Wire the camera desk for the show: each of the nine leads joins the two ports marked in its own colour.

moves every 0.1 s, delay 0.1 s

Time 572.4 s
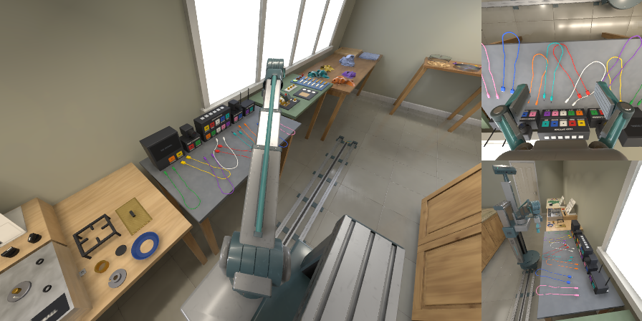C546 R538613446500600500436500424096e535565423

hold
R494498504501500501500
R484494510503500503500
R470489519506499507500
R457484527509499512500
R447481532512499515500
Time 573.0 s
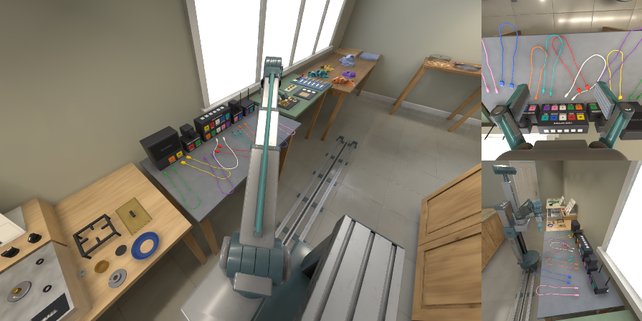C546 R531610451494600505436500423096e531563425

R442478535514499517500
R447480532513499516500
R455483527510499513500
R469488519506499508500
R483493511
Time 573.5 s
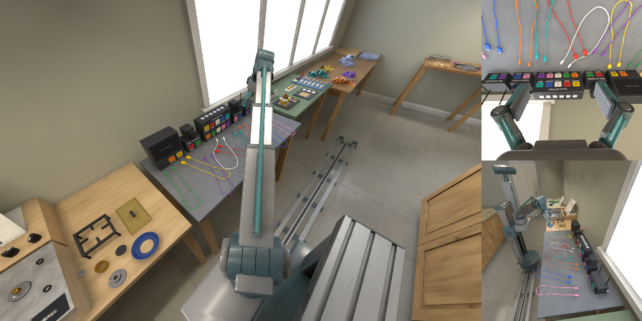C546 R511603463475595520437500422096e523559428

R493497504502500502500
R498500501501500501500
hold
hold
hold
hold
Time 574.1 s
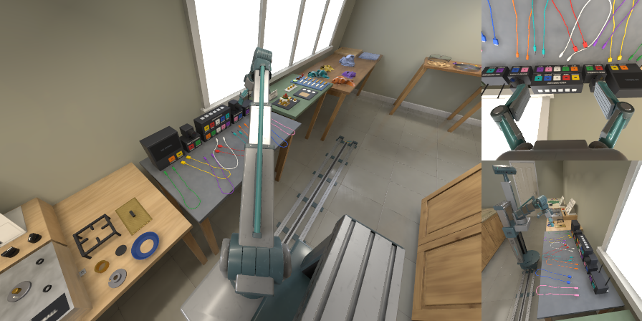C546 R509602464473594521437500422096e522559429

B500496496
B500487484
B500474468
B501461453
B502451441
B504444432
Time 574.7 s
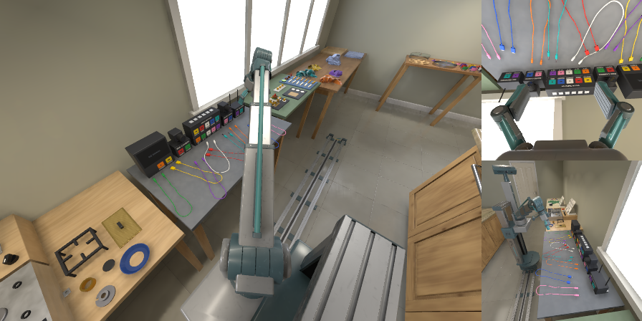C546 R509602464474594522437500422096e528559431

B507441426
B511442426
B513446429
B513453437
B513463447
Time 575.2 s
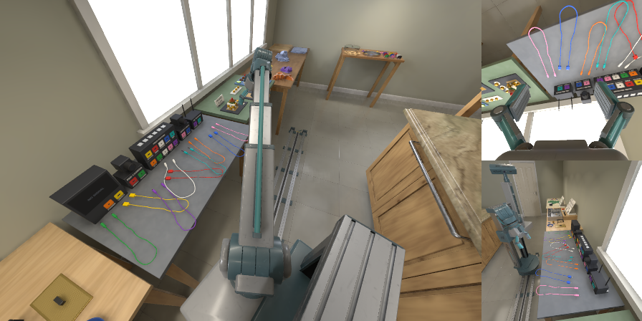C546 R509602464473594521437500422096e527559431

B511474461
B507485477
hold
hold
hold
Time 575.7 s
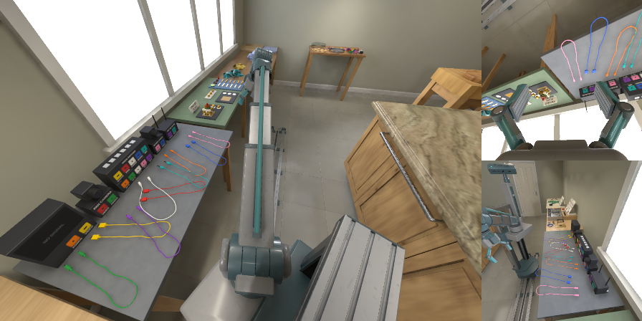C546 R509602464473594521437500422096e522559429

hold
R501500501
hold
hold
hold
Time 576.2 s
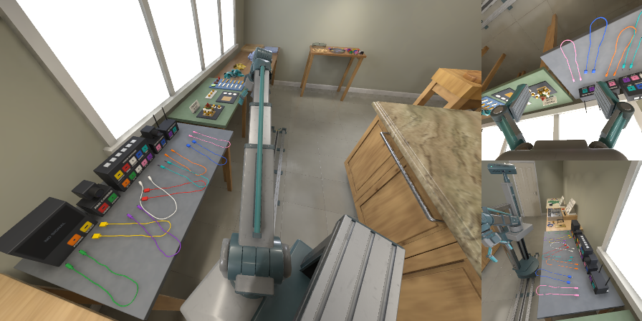C546 R509602464473594521437500422096e522559429

hold
hold
R490506495500500500460
R478512489500500500460
R462521482500501500460
R452526477501501501460
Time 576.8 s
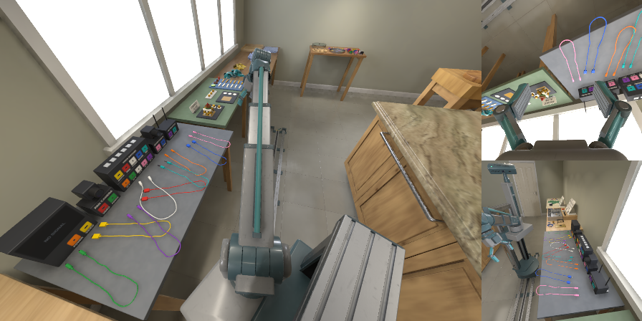C546 R505604462473594521437500422083e517561426

R446530473501501501460
R443531472502501502460
R442531471
R442532472501502502500
R442532472501502502500
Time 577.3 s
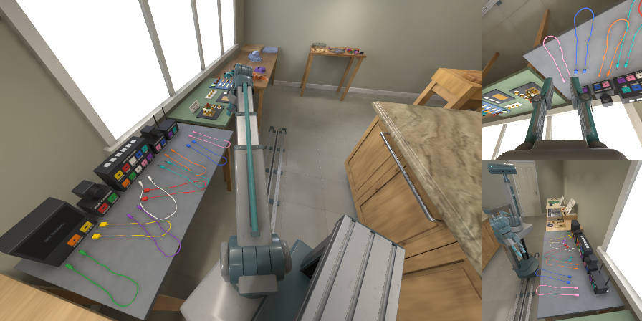C546 R483617451472593523436500423023e499574413

R442532472501502502500
R442532471502502502500
R442531471
R442531471502502502500
R442531472
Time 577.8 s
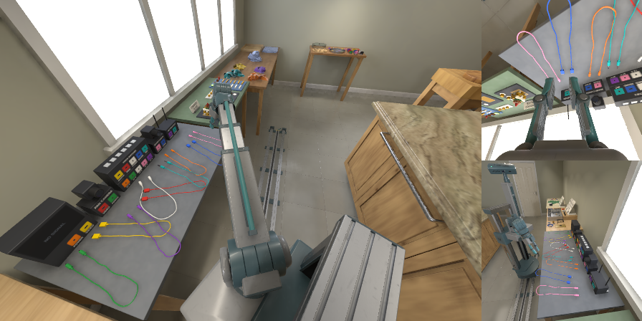C546 R459630440471592526434501425023e480586400

R442531472502502502500
R442532472502502502500
R442532472502502503500
R442532471
R442531472501502502500
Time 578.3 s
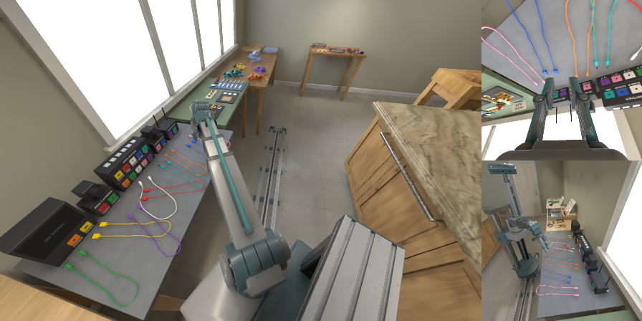C546 R436643428470591530432501427023e461598388

R442531471501502502500
R442531472502502502500
R442532471502502503500
R442532472
R442532471501502502500
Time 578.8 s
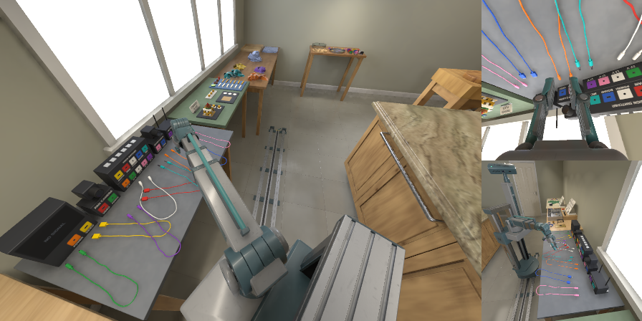C546 R412656417468589533429501429023e442609376

R442532472501501502500
R442531471502501502500
R442531472502501502500
R442532471
R442532472501501502500
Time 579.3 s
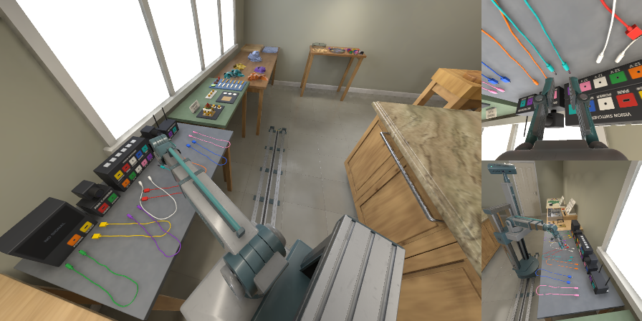C546 R388669405467587535428501431023e423621366

R444533473
R452530479500501501500
R463527485
R477519492
hold
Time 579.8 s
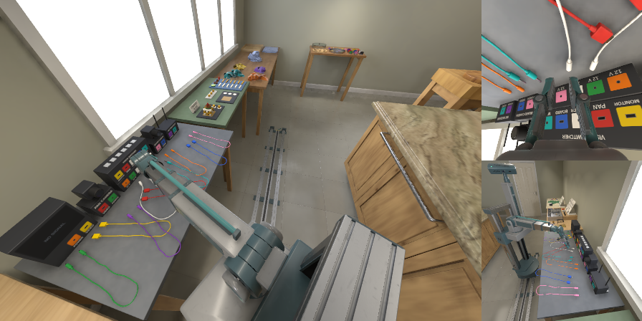C546 R368681396466587536427500432023e407631360

hold
hold
hold
R497508503
R494517506501500501500
R490526510
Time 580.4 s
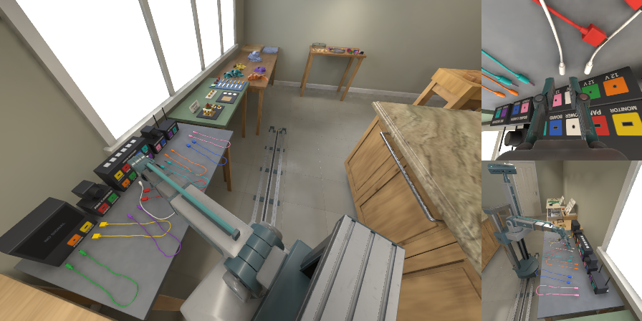C546 R366684396466587536427500432023e405633360

R488530512
R489526512
R491521509
R495512506
hold
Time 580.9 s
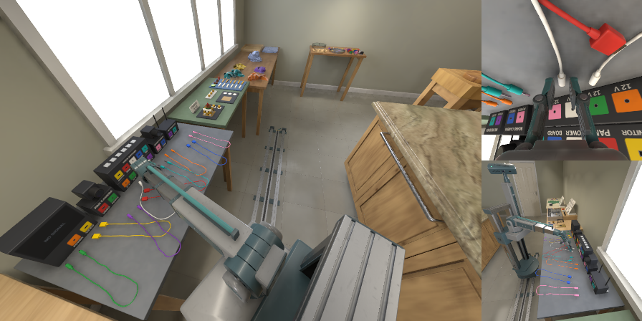C546 R362694400465586537427500432023e401642364

hold
R500501500
hold
hold
R500500500500501500477
hold
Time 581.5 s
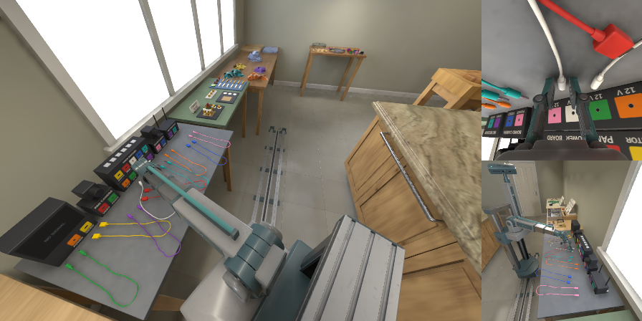C546 R362695400465586537427500432023e401643364

hold
hold
hold
hold
hold
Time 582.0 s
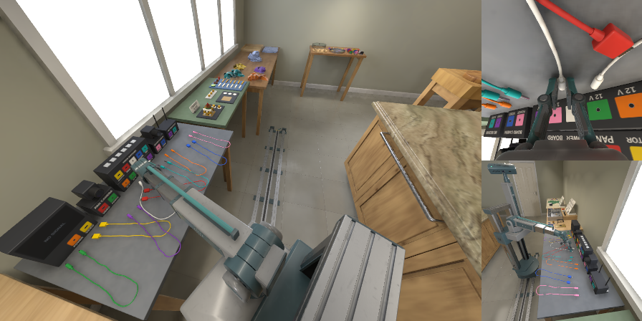C546 R362695400466586537426500432012e401643364

hold
R501493500
R503481500
R503472501500495500500
R503472504500488500500
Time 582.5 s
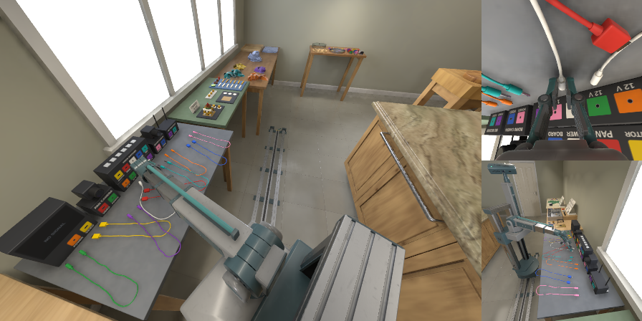C546 R362691400465586537427500432012e402639364

R500477507500481500500
R498485510500477500500
R496490511500475500500
R495495513500474500500
R492498513500474500500
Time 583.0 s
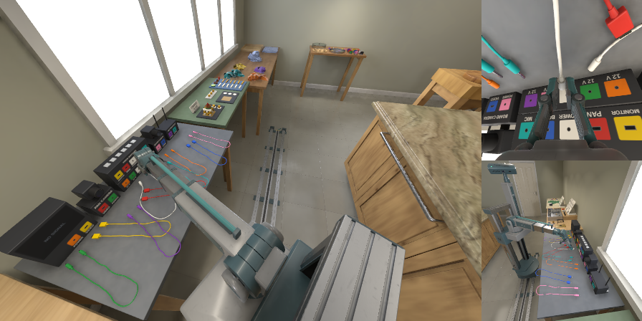C546 R362684404456586525451500413012e405633373

R490501514500474500500
R484503514500479500500
R477505515500487500500
R476506512
R483505507500498500500
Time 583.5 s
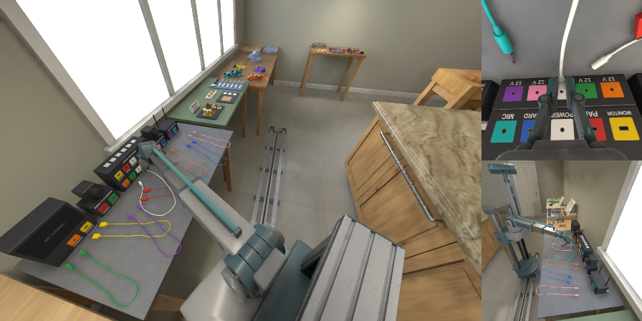C546 R355685410451587513475500403012e400634385

R492502503
hold
hold
hold
R496502502
R492503503
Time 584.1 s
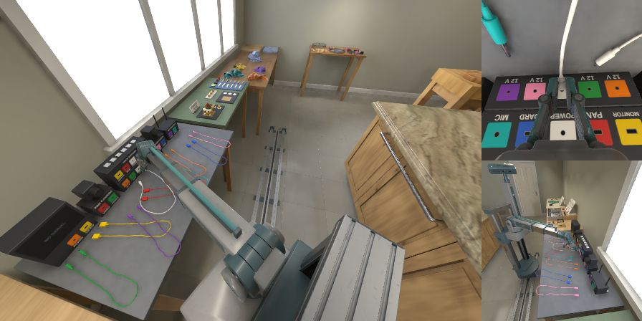C546 R353686411451586512475500403012e398635386

R489503504
R488502503
R488501503
R488500503
R488500503
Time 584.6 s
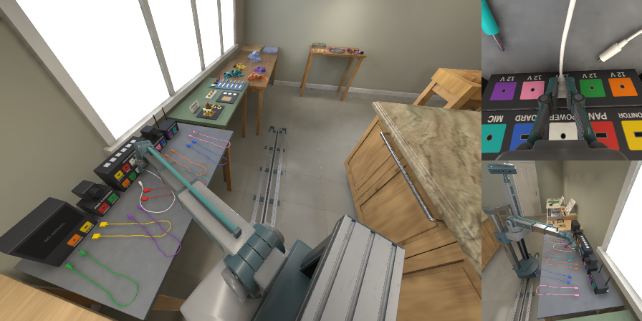C546 R348687412452587512475500403012e394635388

R487500504500500501500
R486500504
R487500504500500502500
hold
hold
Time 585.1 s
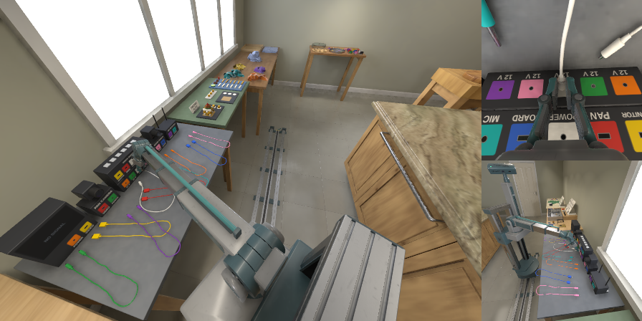C546 R346687412453588511476500403012e391635389

R494499502
R498500501
R499500501
hold
hold
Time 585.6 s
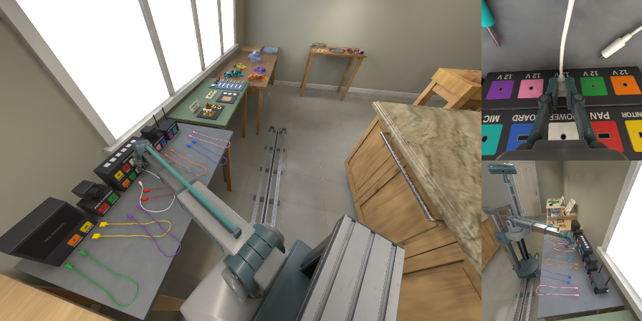C546 R347687412452587512476500403011e393636389

R500500500500500500500
hold
hold
R499500500
R499500500500500500511
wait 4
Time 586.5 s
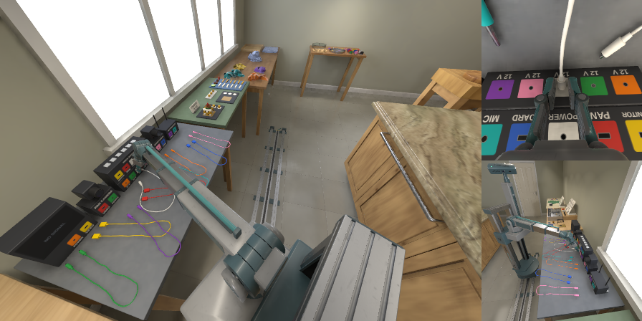C546 R347687412452587512476500403023e393635389

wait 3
R501496500500500501500
R505489498
R511481491
R518476478500501500500
R521477464500502500500
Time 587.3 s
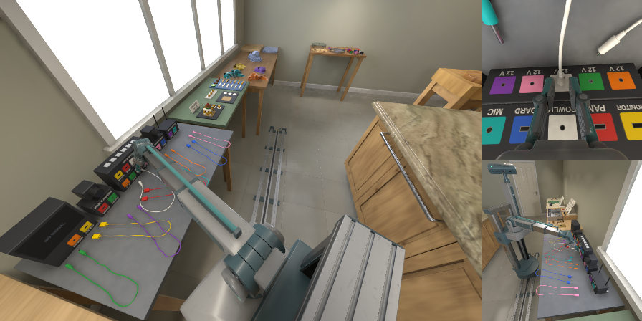C546 R349682410451586512475500403023e396632386

R520484450500504500500
R518492440500506500500
R516499435500507500500
R515501434500508500500
R514503434500508499500
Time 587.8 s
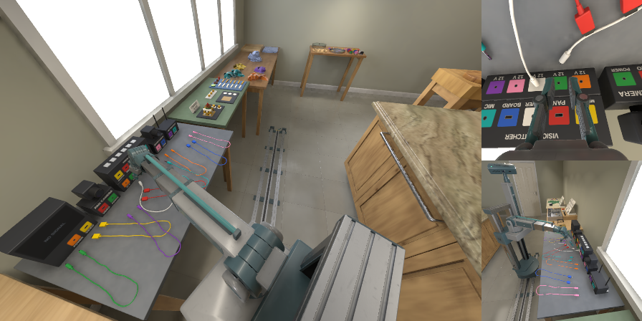C546 R357678387452586516468500405023e404628362

R513503433500508499500
R513504433500508499500
R513503433500508500500
R514503434500508500500
R513503434500507500500
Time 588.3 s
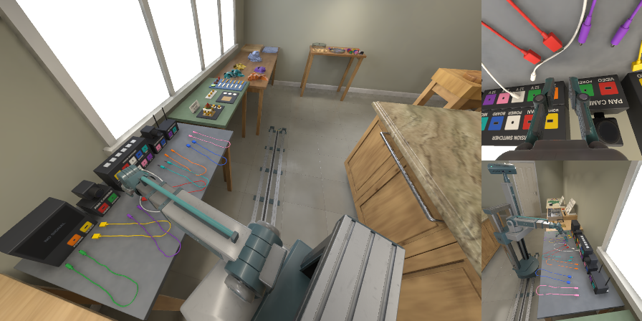C546 R363679360455586522457500410023e410629335

R513504436499506500500
R511506442499505500500
R507509455
R503510470500502500500
R501508484
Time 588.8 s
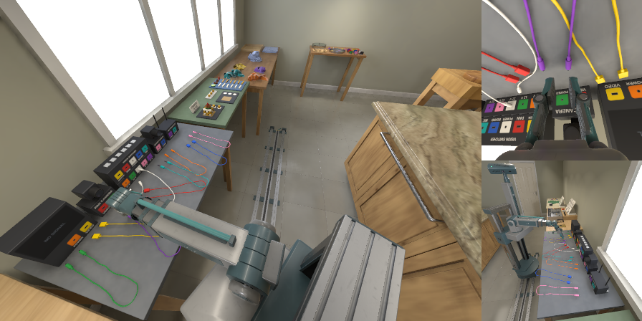C546 R367682338456587525451500413023e415631315

hold
hold
hold
R495507502
R491516504
R486525507
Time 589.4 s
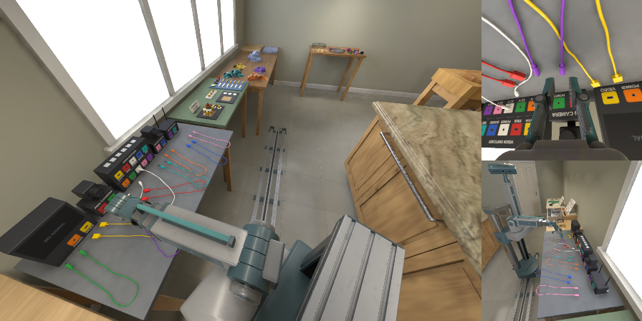C546 R366684337456586525451500413023e414633314

R485529508
R486526507
R490521506
R494513503
hold
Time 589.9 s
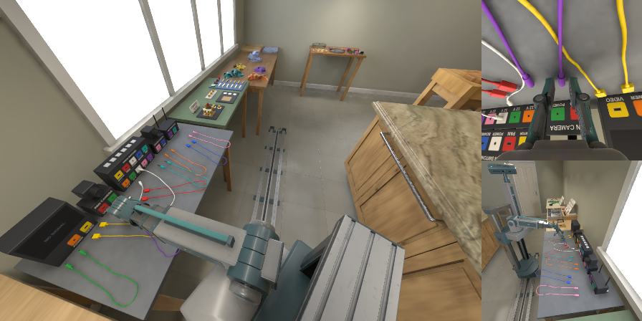C546 R361694339456586525451500413023e409641317

R499502500
hold
hold
R500500500500499499477
hold
hold
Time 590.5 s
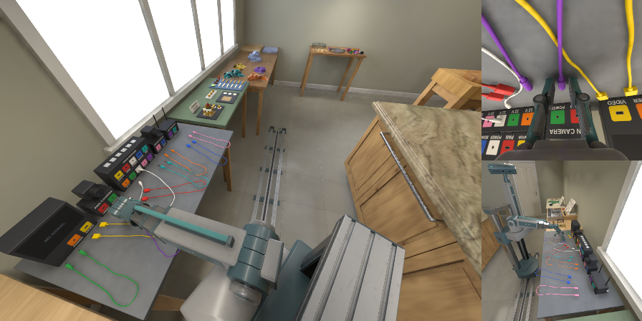C546 R360695339457587525451500413022e408642317

R500500500500500500500
hold
hold
hold
hold
R502489501
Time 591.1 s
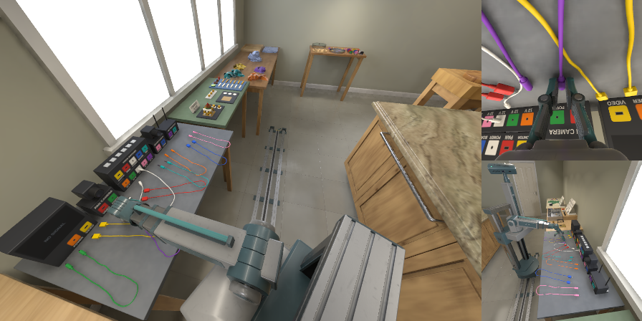C546 R360695339457587524451500413011e408642317

R504478504
R506468514500499500500
R506466528500498500500
R505473544500497500500
R504481557500496500500
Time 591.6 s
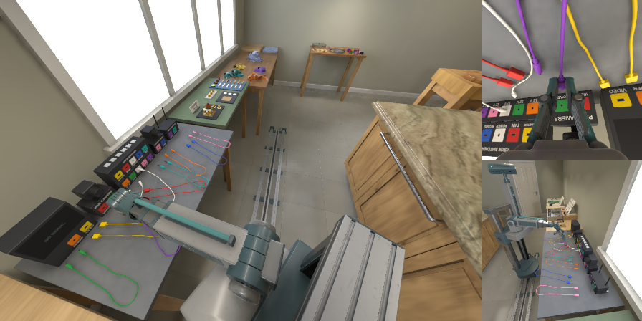C546 R362684347456587523453500412011e410633323

R503488565500495500500
R503491568500494500500
R503492569500494500500
R503493568500494501500
R503495568500494501500
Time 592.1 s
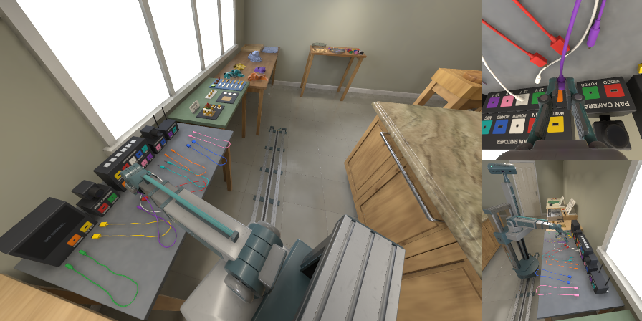C546 R363680374455587519460499408011e410629348

R503497569500493500500
R503500569501493500500
R503503569501493500500
R503505568501494500500
R503507568500494500500
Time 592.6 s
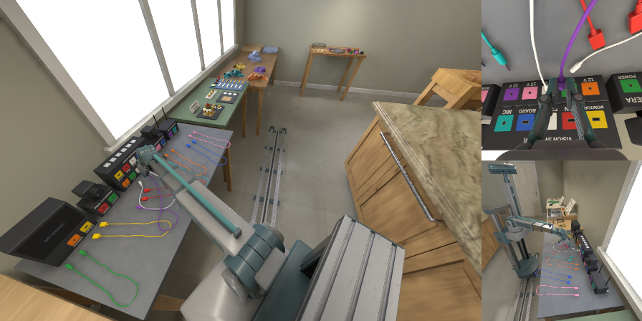C546 R364680401453587515469500405011e409630376

R503507568500495500500
R502508568500495500500
R498508566500496500500
R493509562
R485509549501498500500
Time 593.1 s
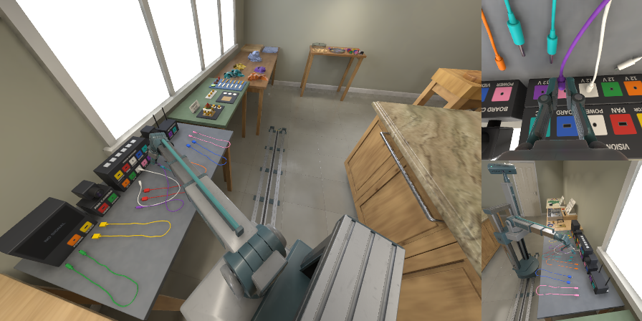C546 R364683429452587511476499403011e408633403

R481509533
R484507517
R490504507
hold
R499500500
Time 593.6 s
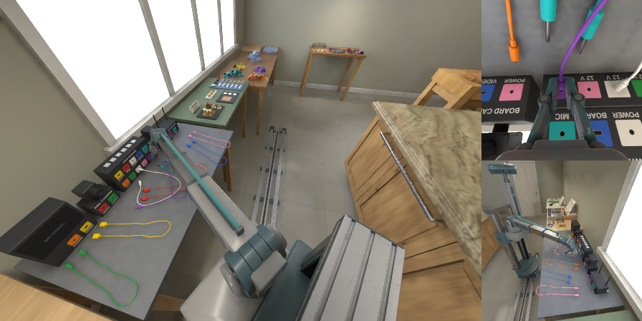C546 R359686437451587512477500403011e402635411

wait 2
R498501501
R496502502499501500500
R492503503
R490502504
R488501504
